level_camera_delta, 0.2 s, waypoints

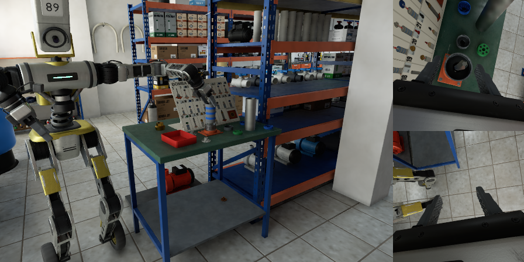R -496 251 792, 41 86 29, 57 0 -82, 68. L 69 261 1331, 48 81 34, 58 0 -82, 68. Base. Camera 426, -1 30 95, 100 2 0

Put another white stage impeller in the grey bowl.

R500500500 L461457480500511500500
